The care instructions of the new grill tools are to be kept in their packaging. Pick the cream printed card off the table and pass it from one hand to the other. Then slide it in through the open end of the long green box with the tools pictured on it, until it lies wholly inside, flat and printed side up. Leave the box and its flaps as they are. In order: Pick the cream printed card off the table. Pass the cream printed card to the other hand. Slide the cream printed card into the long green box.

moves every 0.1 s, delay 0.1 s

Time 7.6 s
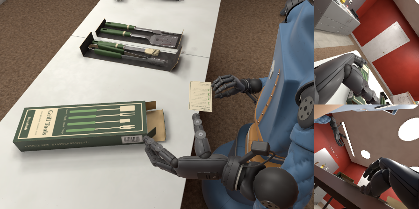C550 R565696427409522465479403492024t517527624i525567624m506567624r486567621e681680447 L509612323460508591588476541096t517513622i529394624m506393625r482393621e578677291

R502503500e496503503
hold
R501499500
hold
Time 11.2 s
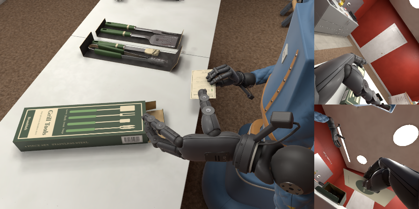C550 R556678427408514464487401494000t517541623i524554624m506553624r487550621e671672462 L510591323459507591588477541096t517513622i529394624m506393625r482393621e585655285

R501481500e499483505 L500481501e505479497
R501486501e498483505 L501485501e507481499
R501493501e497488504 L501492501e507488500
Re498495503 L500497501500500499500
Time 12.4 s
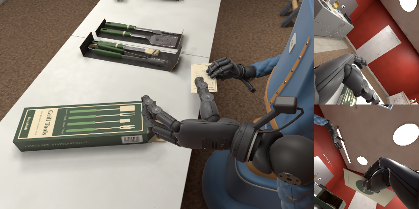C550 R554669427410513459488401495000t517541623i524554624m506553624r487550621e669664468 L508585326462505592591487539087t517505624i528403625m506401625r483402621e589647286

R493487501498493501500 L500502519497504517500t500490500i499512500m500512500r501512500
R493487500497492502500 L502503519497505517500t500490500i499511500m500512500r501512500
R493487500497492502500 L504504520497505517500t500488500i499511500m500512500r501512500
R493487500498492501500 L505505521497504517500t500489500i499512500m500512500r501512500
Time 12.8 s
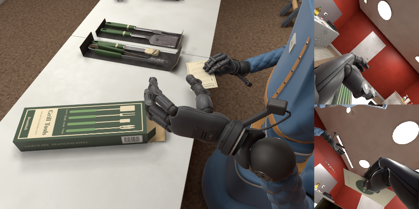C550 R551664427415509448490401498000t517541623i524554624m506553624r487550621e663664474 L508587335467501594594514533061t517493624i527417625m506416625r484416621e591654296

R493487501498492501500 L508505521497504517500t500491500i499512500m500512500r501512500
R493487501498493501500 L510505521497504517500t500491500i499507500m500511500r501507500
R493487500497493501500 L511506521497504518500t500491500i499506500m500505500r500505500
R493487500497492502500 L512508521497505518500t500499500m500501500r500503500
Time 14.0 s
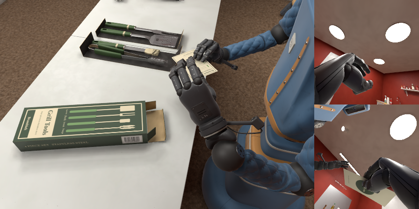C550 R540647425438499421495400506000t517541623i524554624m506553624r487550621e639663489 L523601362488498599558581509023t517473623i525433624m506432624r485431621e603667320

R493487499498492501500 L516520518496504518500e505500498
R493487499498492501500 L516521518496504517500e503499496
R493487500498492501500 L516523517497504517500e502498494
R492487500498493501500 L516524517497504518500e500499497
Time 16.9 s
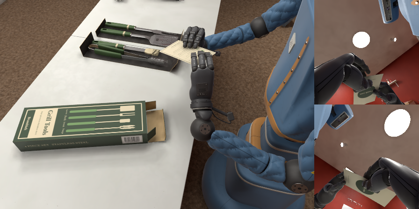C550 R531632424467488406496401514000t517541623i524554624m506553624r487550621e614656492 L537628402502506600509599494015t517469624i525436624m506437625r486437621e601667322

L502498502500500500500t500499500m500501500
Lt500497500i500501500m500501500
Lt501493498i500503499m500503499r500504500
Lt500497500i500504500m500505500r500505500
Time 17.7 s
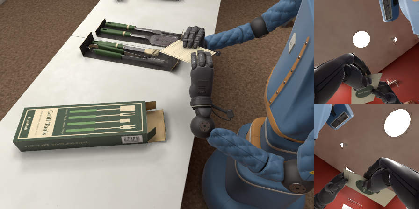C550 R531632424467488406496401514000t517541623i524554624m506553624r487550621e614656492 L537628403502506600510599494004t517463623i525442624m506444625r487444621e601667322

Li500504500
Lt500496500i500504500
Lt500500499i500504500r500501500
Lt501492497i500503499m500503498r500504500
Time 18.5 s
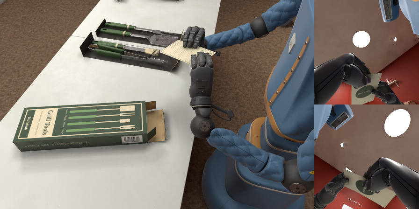C550 R531632424468488406496401514000t517541623i524554624m506553624r487550621e614656492 L537628403502506600510599494000t517459623i524446624m506448625r487451621e601667322

L501499500i499510496
Lm500507496
hold
Rt502513495i499490496m500498499 Lr500501500
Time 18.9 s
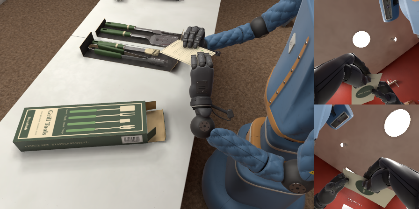C550 R531632424467488406496401514000t517541623i524553625m506553624r487550621e614656492 L537628403502506600510599494000t517458623i524446624m506448625r487453620e601667322

Rt501504499i500497499m500499500r500499500
Rt500499500i500501500m500501500r500501500
Rt500499500i500502500m500502500r500502500
Rt500499500i500502500m500502500r500503500
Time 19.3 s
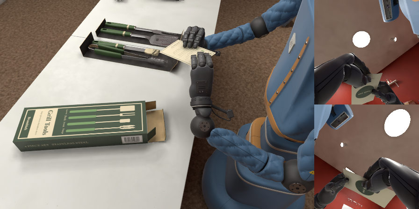C550 R531632424467488406496401514000t517540624i524554625m506553624r487551621e614656492 L537628403502506600510599494000t517458623i524446624m506448625r487452621e601667322

Rt500498500i500502500m500503500r500503500
Rt500494500i501506500m500506500r499507500
Rt500492500i501507500m500508500r499507499
Rr499508500
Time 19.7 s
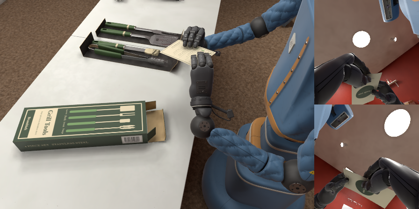C550 R531632424467488406496401514003t517537623i524557625m506557624r487555621e614656492 L537628404502506600510599494000t517458623i524446624m506448625r487452621e601667322

Rr499506500
hold
hold
R501499501t500497500i500502500m500502500r500502500
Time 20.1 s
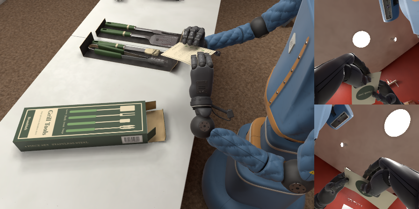C550 R531632424467488406496401514015t517531623i525563625m506563624r486563621e614656492 L537628404502506600510599494000t517458623i524446624m506448625r487452621e601667322

R504500507t500492500i501507500m500508500r499507500
R507501516t500487500i501513500m500513500r499513500
R510501526502501499500t500483500i502516500m500514500r499513500
R513501532505502498500t500484500i501515500m500515500r499515500 L500499499500499499500
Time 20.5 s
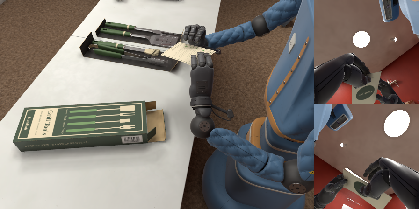C550 R533633429467489406496401514034t517522624i526572625m506572624r485573621e616656494 L537628403502506600510599494000t517458623i524446624m506448625r487452621e601667322

R512499530509503495500 L498502497498494496500
R510497524513505494500 L496504494496489492500
R509496517515506493500 L495505492496487490500
R507496514514506493500r500501500 L494506492496487490500
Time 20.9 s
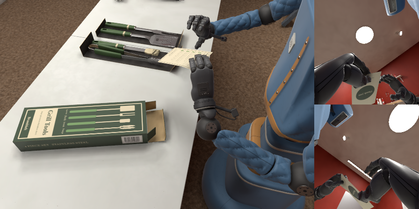C550 R537634442461507408489401498059t517509624i527584625m506584624r484584621e625650508 L535630402491510599519598492000t517458623i524446624m506448625r487452621e605667320

R506495513514506493500 L493507493496486490500
R505495513515506493500 L493507493496486489500
R506495513514506493500 L494506493496486489500e512495483
R506495512514506493500 L494505493496486490500
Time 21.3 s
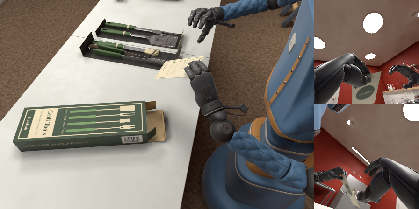C550 R539633448455531416477405477060t517508624i527584625m506585624r484585621e633639521 L531634399473519594537593492000t517458623i524446624m506448625r487452621e614666316

R505496512515506493500 L493506493495486490500
R505496512515506493500 L493505494496486490500
R505495511514506494500 L493504493497486490500e463474449
R505495510514506494500 L493504492496486490500e455470452
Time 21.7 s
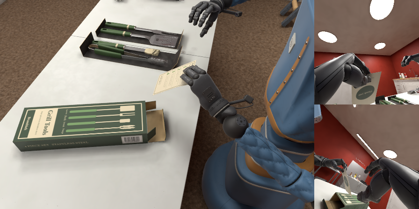C550 R541632454452554431464416459060t517508624i527584625m506585624r484585621e637623531 L527637396458530586552585496000t517458623i524446624m506448625r487452621e613661303

R505496510513505493500 L492506492495486490500e464477472
R505496510512505494500 L492507493495486489500
R504497507508503497500 L492506493496486490500
L493505494496487491500
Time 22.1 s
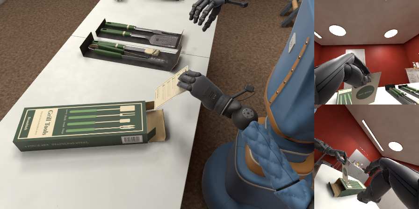C550 R542632459452570447454428448060t517508624i527584625m506585624r484585621e639607537 L523640392447543573566575503000t517458623i524446624m506448625r487452621e598652289

L496503496497492494500t503483493i499511495
hold
hold
hold
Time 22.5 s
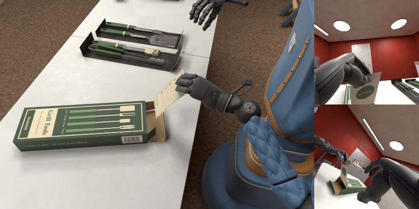C550 R543632460453571447453429447060t517508624i527584625m506585624r484585621e640605538 L521642391443549566570571508000t517459623i524446624m506448625r487452621e595652290

hold
hold
R501499499
R501499498
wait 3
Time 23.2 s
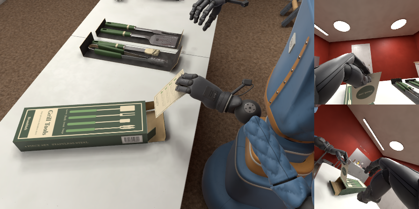C550 R543632459453570447453429447060t517508624i527584625m506585624r484585621e639605538 L521642391443549566570571508000t517459623i524446624m506448625r487452621e595652290

L499506500
L496515500499500500500
L494522499
L493527499499500502500
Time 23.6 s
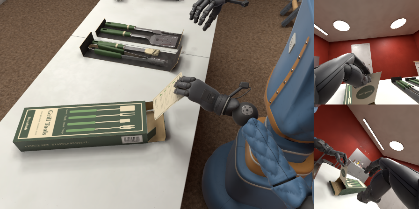C550 R543632459453570447453429447060t517508624i527584625m506585624r484585621e639605538 L520647391443550566570571507000t517459623i524446624m506448625r487452621e596653291

L493529499499500504500
L494528498499500506500
L495526498499500508500
L494526499499500509500e508508513
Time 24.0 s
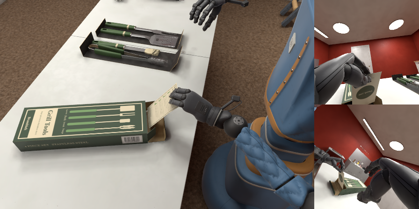C550 R543632459453570447453429447060t517508624i527584625m506585624r484585621e639605538 L516660390440547565565576506000t517459623i524446624m506448625r487452621e603657295

L492526499499499511500e487501504
L490525499499500514500
L487523498499500516500
L485521498499500516500
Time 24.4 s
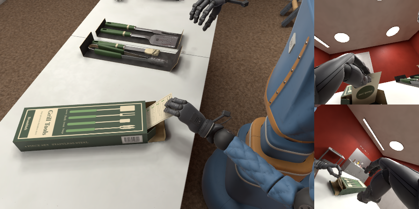C550 R542632459453570447453429447060t517508624i527584625m506585624r484585621e639605538 L512672390432536564550587504000t517459623i524446624m506448625r487452621e600658298

L486517499499501513500
L489512499499501509500t501486495i499509496m500506497
L493506500497498503500t500494498i500504499m500503499r500501500
L496501500494494498500t500501500i500499500m500499500r500499500
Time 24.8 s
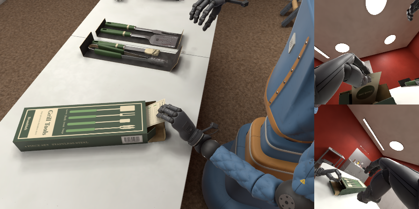C550 R542632459453570447453429447060t517508624i527584625m506585624r484585621e639605538 L506679390427525563534594502000t517459623i524446624m506448625r487452621e590658303

L497499500492493495500t500501500i500499500
L497500501492493494500t500501500i500498500m500498500r500497500
L497499501493493495500t500502500i500498500m500498500r500497500
L497499501493493496500t500504500i500496500m500495500r499494500
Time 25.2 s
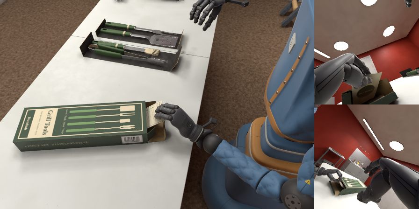C550 R543632459453570447453429447060t517508624i527584625m506585624r484585621e639605538 L504679390423537552541591496000t517461624i524444624m506446625r487451621e594661305

L496500500493493496500t500510500i501490500m500489500r499485500
L495500501493493495500t500515500i501485500m500486500r498481500
L495499501494494496500t500518500i502483501m500484500r498480500e513508519
L495500501494494496500t500519500i502481500m500484500r498481500e511506519
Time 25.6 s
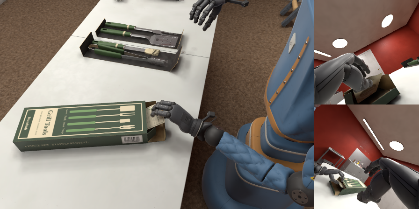C550 R543632459453570447453429447060t517508624i527584625m506585624r484585621e639605538 L501680390421547539548587491023t517472624i525432624m506434625r486434621e602665312

L494500500494494496500t500519500i502482500m500483500r499486501e511506522
L494500500495495497500t500519500i502482500m500481500r498482500e510506522
L494501500495495497500t500514500i501488500m500485500r499485500e505504518
L493501500496496497500i501494500e499503513
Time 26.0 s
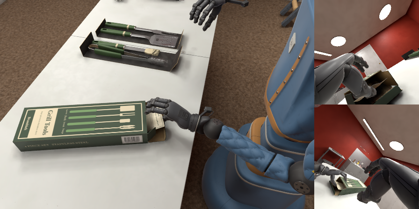C550 R543632459453570447453429447060t517508624i527584625m506585624r484585621e639605538 L498681390421555529554583488068t517495624i528409625m506412625r484413621e607667321

L493500500497497498500i500499500e494501509
L492501500497497498500e491500505
L492502500497497499500e489499503
L491503499498498499500e487499501
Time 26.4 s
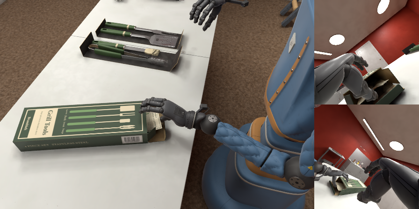C550 R543632459453570447453429447060t517508624i527584625m506585624r484585621e639605538 L495682390422559522557581487078t517501624i528406625m506407625r483406621e605668325

L491502498498499499500e486499499
L490502498499499499500e486498498
L490501498e487498500
L490501499
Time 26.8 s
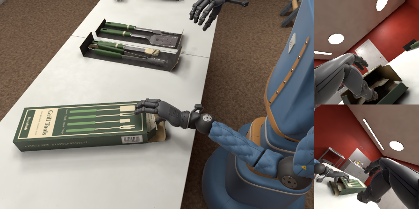C550 R543632459453570447453429447060t517508624i527584625m506585624r484585621e639605538 L490684390423560519559580486078t517501624i528406625m506407625r483406621e600667325

L489501499
L487500499
L487500499
L486500499
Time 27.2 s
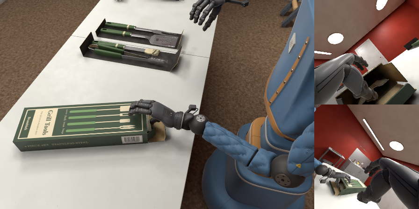C550 R543632459453570447453429447060t517508624i527584625m506585624r484585621e639605538 L484685389423560519559580486078t517501624i528406625m506407625r483406621e595667326

L485500499
L485499499
L491499499
hold
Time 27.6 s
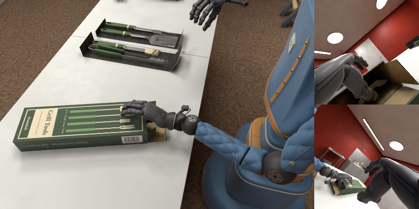C550 R542632459453570447453429447060t517508624i527584625m506585624r484585621e639605538 L478685389423560519559580486078t517501624i528406625m506407625r483406621e590665327

hold
L507498499
L514497499
L519495499499500499500
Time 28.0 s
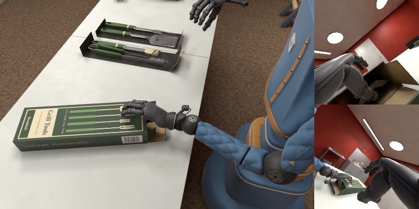C550 R543632459453570447453429447060t517508624i527584625m506585624r484585621e639605538 L479685389423561519559580486078t517501624i528406625m506407625r483406621e590666327

L521492500499501497500
L524484501499502496500
L526476502498504495500
L524468499498506494500
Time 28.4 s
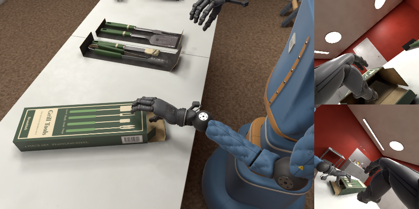C550 R543632459453570447453429447060t517508624i527584625m506585624r484585621e639605538 L489680390426565519562576483078t517501624i528406625m506407625r483406621e596666323

L521462495498508494500
L518459493498509494500
L516461493498509495500
L513469495499507496500
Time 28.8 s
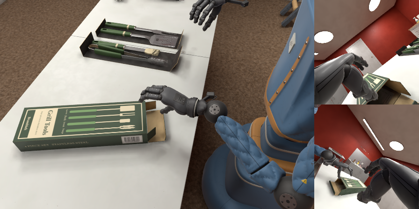C550 R543632459453570447453429447060t517508624i527584625m506585624r484585621e639605538 L498664388435572525566570473078t517501624i528406625m506407625r483406621e590660306

L510479496499505497500
L505488498
hold
hold
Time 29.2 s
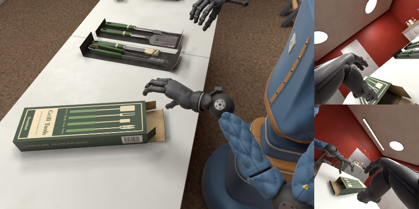C550 R543632459453570447453429447060t517508624i527584625m506585624r484585621e639605538 L502656388439574528567567468078t517501624i528406625m506407625r483406621e583653298

hold
L501499499
hold
hold
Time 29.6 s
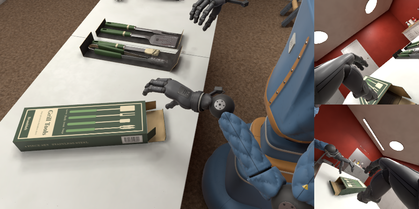C550 R543632459453570447453429447060t517508624i527584625m506585624r484585621e639605538 L502656388439574528567567468078t517501624i528406625m506407625r483406621e583653298

hold
hold
hold
